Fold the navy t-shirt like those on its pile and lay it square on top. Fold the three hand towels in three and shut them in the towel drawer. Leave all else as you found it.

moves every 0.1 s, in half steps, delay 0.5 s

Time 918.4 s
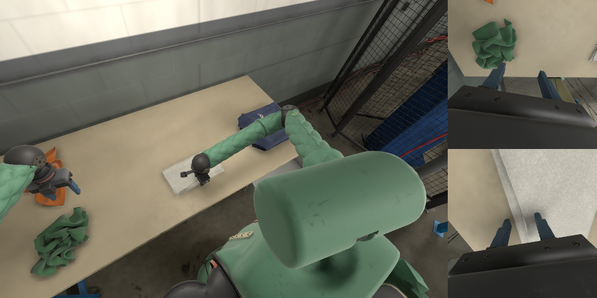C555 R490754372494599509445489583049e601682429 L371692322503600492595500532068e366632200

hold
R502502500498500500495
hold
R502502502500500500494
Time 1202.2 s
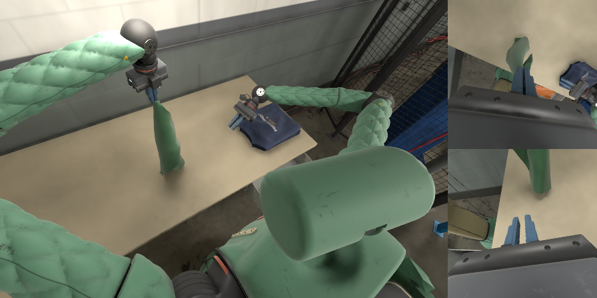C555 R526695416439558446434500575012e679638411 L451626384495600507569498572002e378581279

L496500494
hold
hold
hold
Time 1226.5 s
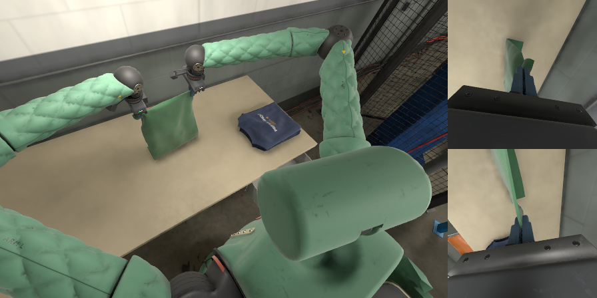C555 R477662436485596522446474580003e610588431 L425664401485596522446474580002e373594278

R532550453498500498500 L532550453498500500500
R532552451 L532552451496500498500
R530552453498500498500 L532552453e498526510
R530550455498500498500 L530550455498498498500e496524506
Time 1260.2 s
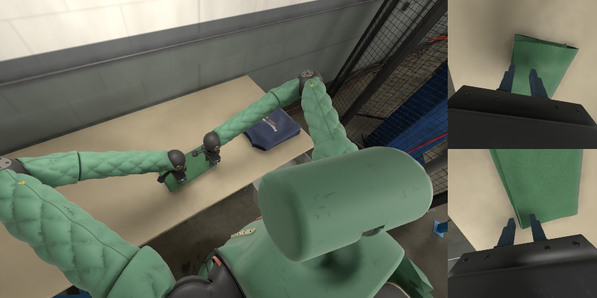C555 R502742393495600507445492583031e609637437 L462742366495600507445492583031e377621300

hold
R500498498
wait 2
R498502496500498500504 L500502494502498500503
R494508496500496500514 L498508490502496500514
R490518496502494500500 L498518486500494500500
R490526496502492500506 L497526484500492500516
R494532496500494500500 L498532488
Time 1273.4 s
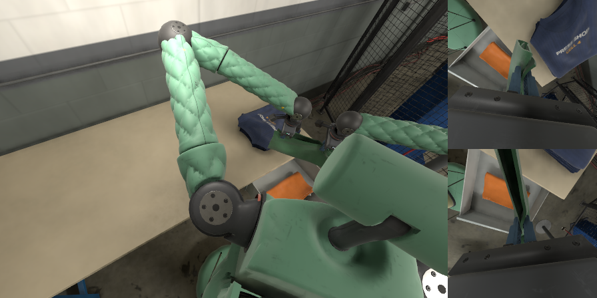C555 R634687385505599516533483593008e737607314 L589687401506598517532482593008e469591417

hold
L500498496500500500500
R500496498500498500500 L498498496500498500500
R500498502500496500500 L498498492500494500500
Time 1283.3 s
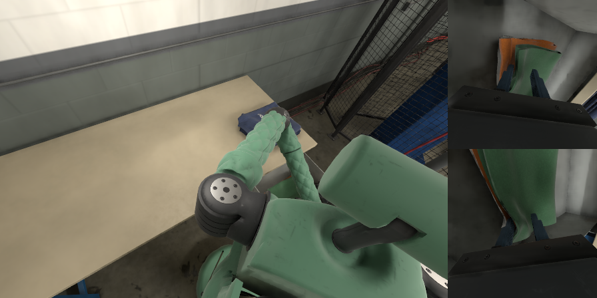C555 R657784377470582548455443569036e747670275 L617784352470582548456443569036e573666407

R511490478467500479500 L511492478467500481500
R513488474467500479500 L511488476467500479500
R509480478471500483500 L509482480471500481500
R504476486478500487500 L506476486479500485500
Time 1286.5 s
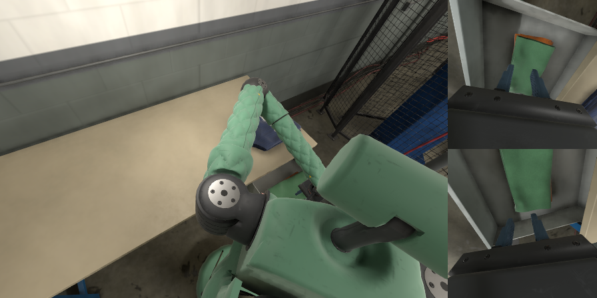C555 R660745373493599512447486584036e748636290 L620745347492599512447486584036e544642424

hold
L498498498
hold
R498498496 L498496500
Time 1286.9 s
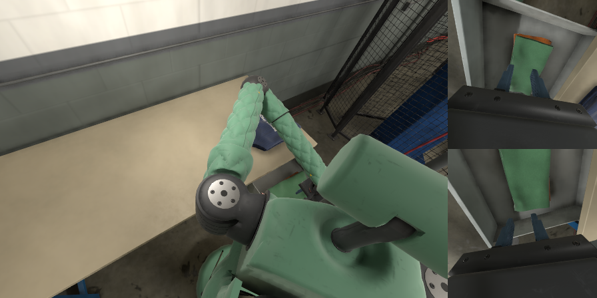C555 R660742373493599512447486584036e748634291 L620742348492599512447486584036e543640424

R500498492502500500497 L496494502
R503496484502500502500 L494490504500502498500
R505496478502500502500 L492484506
R507496472504500502500 L488480510
R511498464504500502495 L484476513500502500500
R515498457506500504500 L483472519498504500500
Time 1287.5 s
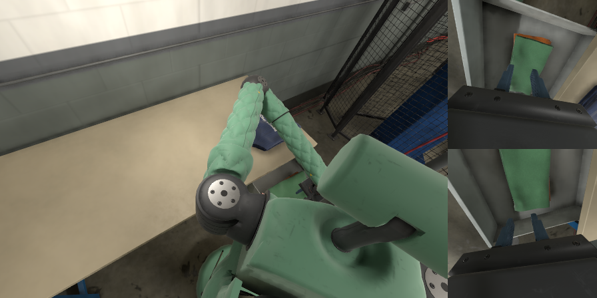C555 R660742373493599512447486584036e748634291 L620742348492599512447486584036e543639424

R514498453506500504496 L481468523498504500503
R516498449506500504500 L477464529498504498500
R514498449506500504496 L473464531e448470512
R514498449508500506500 L469464533498504500500e448466508
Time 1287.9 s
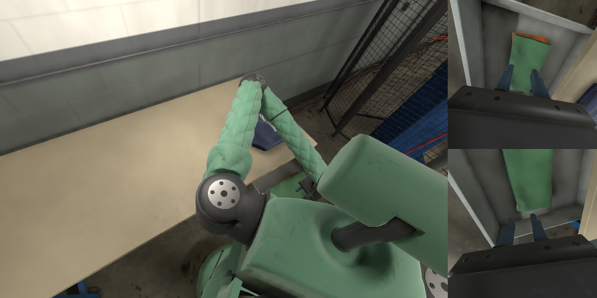C555 R661742369491599514448484584033e750634284 L619739350493599512448486584036e540637425

R514498447508500506497 L469464535498504500500e444464508
R512500450506500504500 L469466537498504500500
R510500452506500504496 L467464539498504500500
R510500454508500506500 L463466539498506498500
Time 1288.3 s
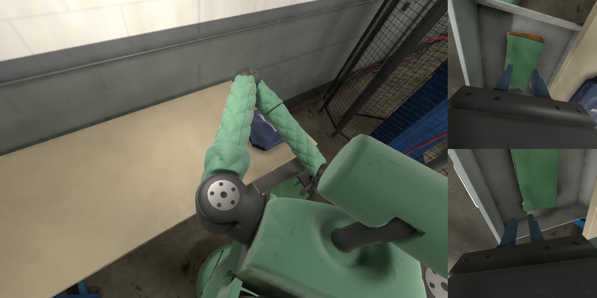C555 R665742359489598518448479583024e753636270 L615733355494599511450487586039e532632427

R510502454508500506500 L461466541498506498500
R512504454510500506500 L455464544498508500500
R510508452510500506496 L449464542498510500500e422472495
R510514450508500506500 L445464542498510500500e414470493
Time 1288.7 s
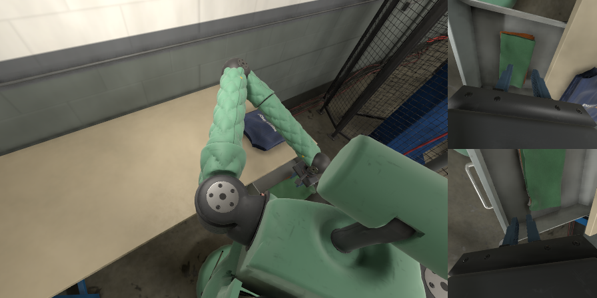C555 R668742348485596523449472582017e755637253 L609726363494599509452489587039e520624429

R508518452508500506500 L441464544498510500500e408474489
R508520454510500506500 L434466546498510500500e401476483
R507522458510500506500 L429468544498510500500e397480479
R503524462510500506500 L428468546498510500500e399484473
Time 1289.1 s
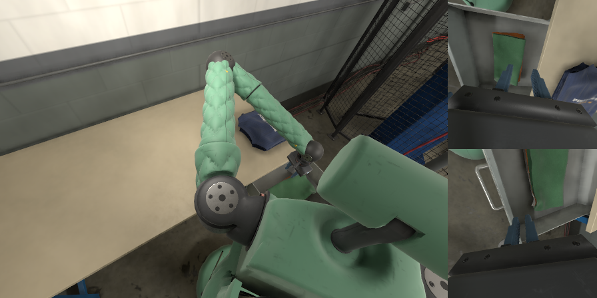C555 R671743340482594529450466580013e754638235 L602720370495600508456491589039e504618429

R501524468508500506492 L426470549498510500500e395488470
R497526476508500506500 L424476549498512498500e395492464
R493526482508500506500e496510494 L422478551498512498500
R490528488508500506500e498518504 L418482551496512500500
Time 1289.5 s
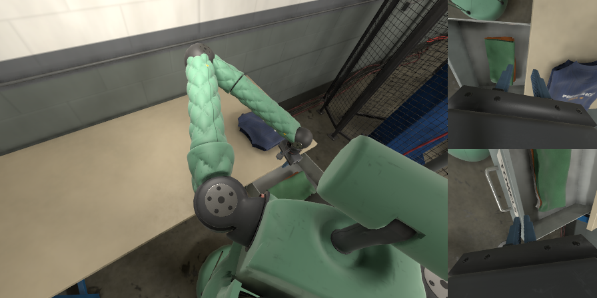C555 R674747329477591536452457577008e752638219 L588711381496600506464493593039e483612426

R488530490508500504500 L414482551496514500500
R488532494508500504500 L410484549498516500500
R488534494506500504500 L404486549498516500500e398516437
R488536494506500504500 L402486549498514498500e402516431
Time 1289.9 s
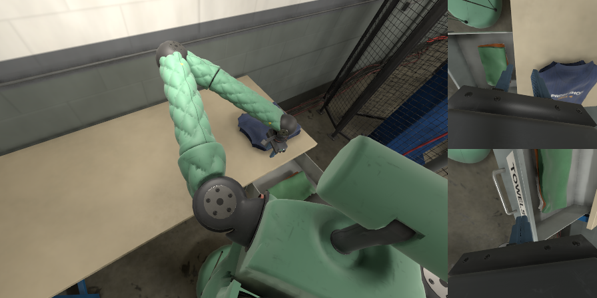C555 R674752322474587541454451574000e750638211 L575706390497600505470494595039e459609419

R488534496506500504500 L406488547498512498500e414518433
R488532498506500504500 L415492543498512500500e430520442
R490530500 L425494537498510500500e444520450
R492524502504500502500 L439494528500508500500e457516459
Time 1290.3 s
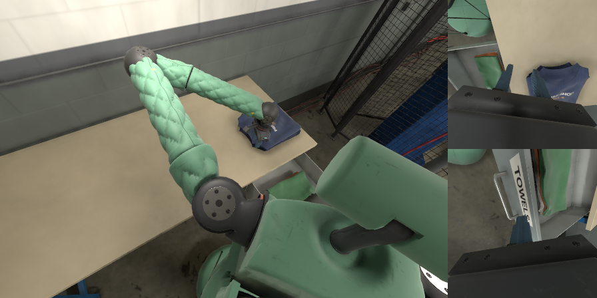C555 R672760320470583547456445571000e750641212 L555702402499600503481497598039e435611407

R494518500 L451496522500506500500e473512471
R496510498 L468496513500504500500
R498506500 L480496509500502500500
L490496504
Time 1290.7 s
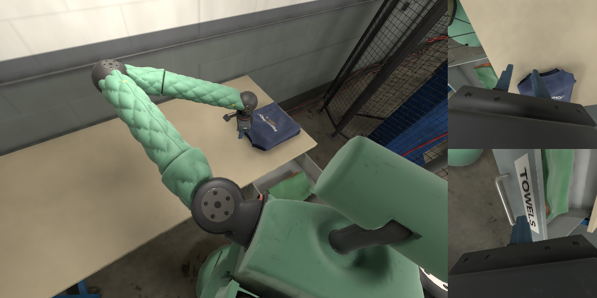C555 R670767320468581550457441568000e751645216 L538700412500600501490499600039e415615391

hold
hold
hold
R498498498
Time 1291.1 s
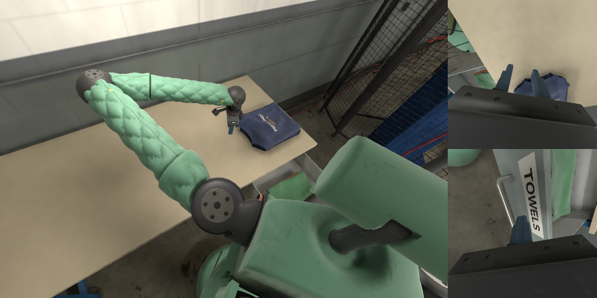C555 R669772320467579552458439567000e751648218 L525700418501600500496500600039e406618383

hold
R498500496 L502498498
hold
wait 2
R494498506502502500500
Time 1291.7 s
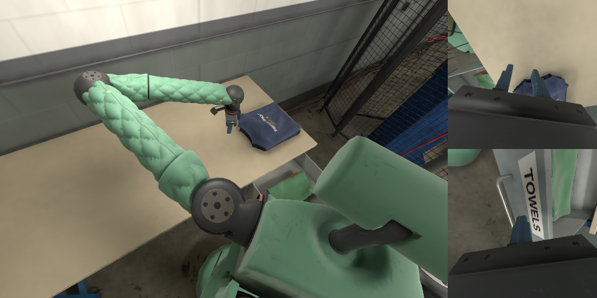C555 R669772320467579552458439567000e751649219 L524700419501600500497500600039e405618382

R490498512
R486498514
R487498518
R487498518
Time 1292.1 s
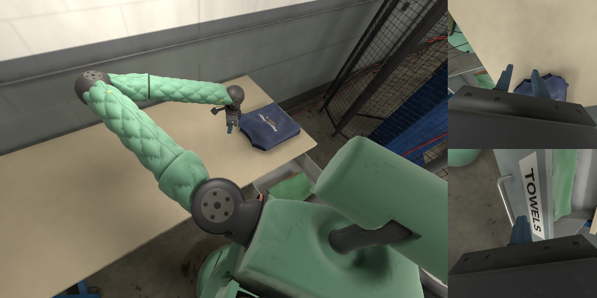C555 R669773320467579552458439567000e751649219 L524700419501600500497500600039e406618383

R487498518
R487498516
R487498516502500500500
R487498518504500502500
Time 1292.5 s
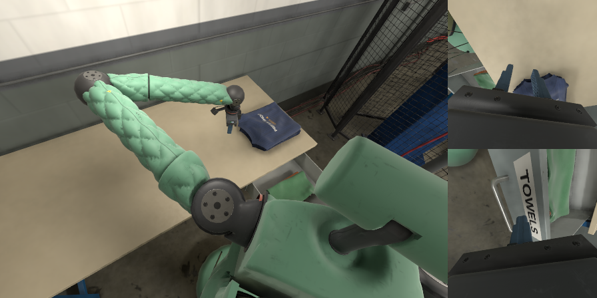C555 R667773323467579553459438567000e751650221 L524700419501600500497500600039e406618383

R485498523
R481498529502500502500
R477500533504500502500
R475500537504500502500
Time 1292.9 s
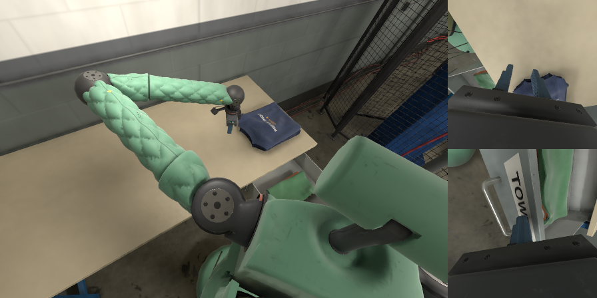C555 R664773327467579553459438567000e751653225 L524700419501600500497500600039e406618383

R471498541504500504500
R470498547506500504500
R466498549506500504500
R466498553506500504500e494532558
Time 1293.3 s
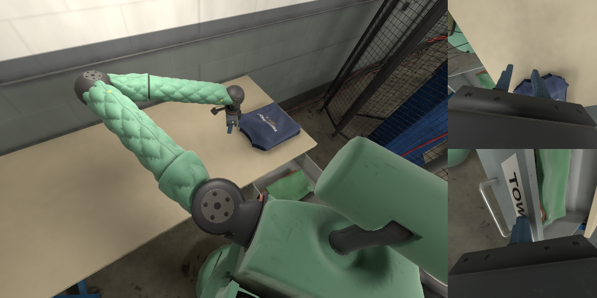C555 R662773331467577554459437566000e751656229 L524699418501600500497500600039e406618383

R462498555506500504500
R462498557506500504500
R460500557508500504500
R460500559508500504500
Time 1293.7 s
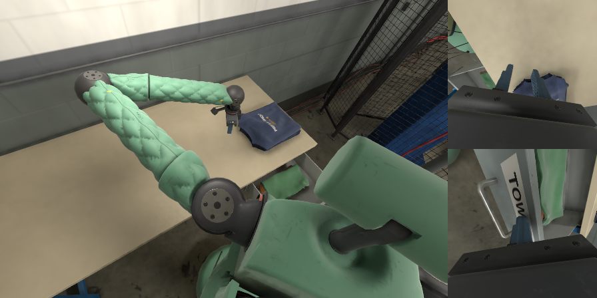C555 R655773341465574557461433563000e751662237 L524700419501600500497500600039e406618383

R462500557506500504500
R462498557506500504500
R462498557506500504500
R462498557508500504500
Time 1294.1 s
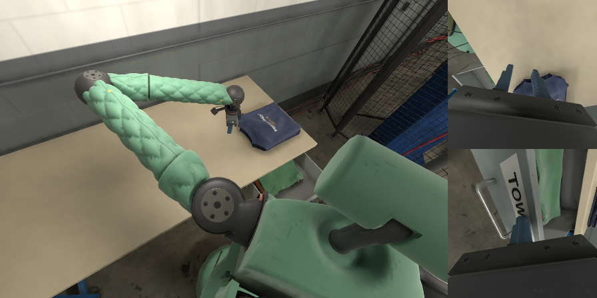C555 R649773352463571559463430561000e750669247 L524700419501600500497500600039e406618383

R464498555508500506500
R464498555
R466498551506500504500
R470498547506500504500
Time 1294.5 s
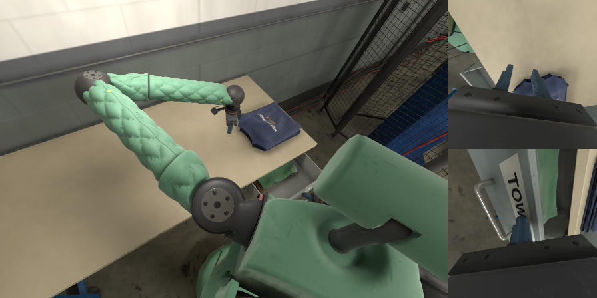C555 R640773366461567563465426557000e746677257 L524700419501600500497500600039e406618382

R473498541506500504500
R473498539
R477498535504500502500
R479498531504500502500e485514537
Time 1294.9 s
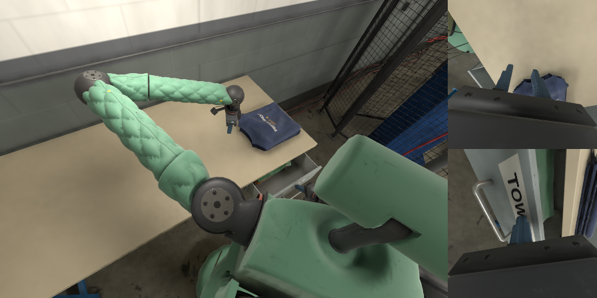C555 R633773377459563566467423554000e742685267 L524700419501600500496500600039e406618382

R481498527504500502500
R483498525504498502500
R485498521
R487498516502500502500
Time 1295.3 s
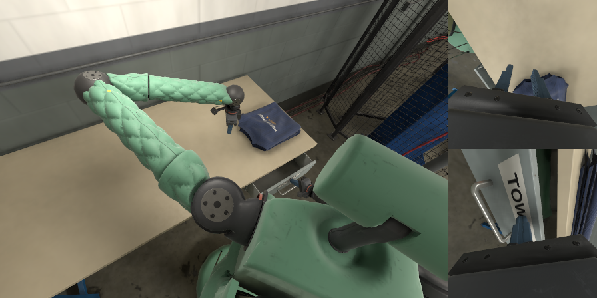C555 R626774387458560568469420551000e738691274 L524700419501600500497500600039e406618382

R488498514
R492498510
R492498508
R496498504
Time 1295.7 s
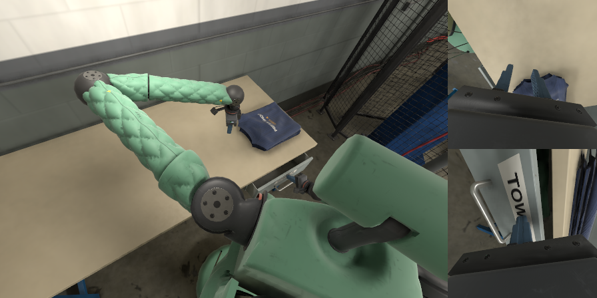C555 R623774393457557570469418549000e735693279 L524700419501600500497500600039e406618382

hold
hold
hold
R498498502
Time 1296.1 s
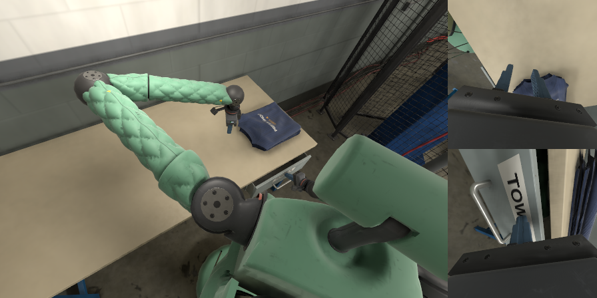C555 R621774396457557570470418548000e734695282 L524700419501600500497500600039e406618382

R494498506
R494498508
R494498506
R494498504
R494498506
R494498506
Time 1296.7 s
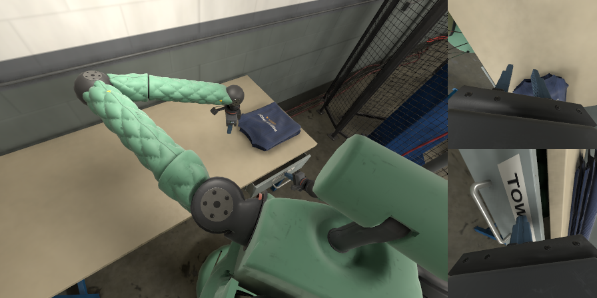C555 R620774397457557570470418548000e733695283 L524700419501600500497500600039e406618382

R494498506
R494498506
R494498506
R494498506
